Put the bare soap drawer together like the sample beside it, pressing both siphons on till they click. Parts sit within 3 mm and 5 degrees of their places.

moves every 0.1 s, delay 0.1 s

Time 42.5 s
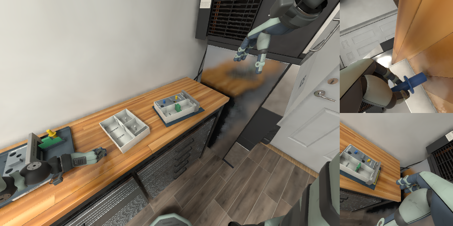C544 R556532336500600500484500599081t513490603i518589604m503590605r489590602e542506257 L419625317508551586401499510004t513473604i514450605m506462553r492464547e395539258 E492543

L501504498
L501504499
L501499499
Lt504488496
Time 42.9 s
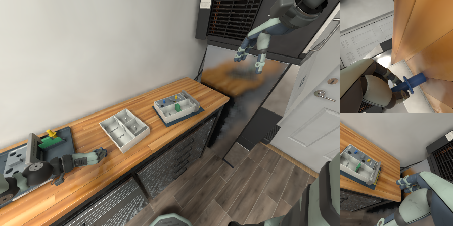C544 R556532336500600500484500599081t513490603i518589604m503590605r489590602e542506257 L419627317508550586401499510004t512472604i513450605m506462553r492464547e394540259 E492543

hold
hold
hold
hold
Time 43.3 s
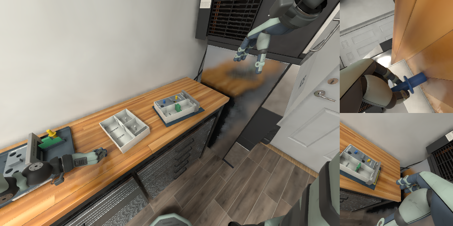C544 R556532337500600500484500599081t513490603i518589604m503590605r489590602e542506257 L419626317508551586401499510004t513473604i513450605m506462553r492464547e394540259 E492543

Lt501492498i501507498
L501499499t500498500i500502500
Lt500501500i500499500
hold
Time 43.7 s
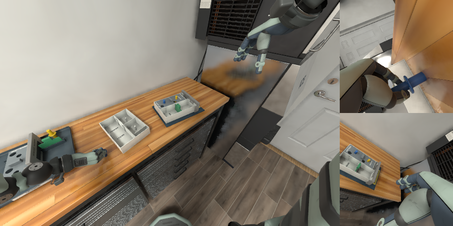C544 R556532336500600500484500599081t513490603i518589604m503590605r489590602e542506257 L419626317508551586401499510005t513473604i513449605m506462553r492464547e394540259 E492543

Lt500501500i500499500
Li500499500
Lt500504500i500496500
Lt500507500i500493500m500502503r500501503
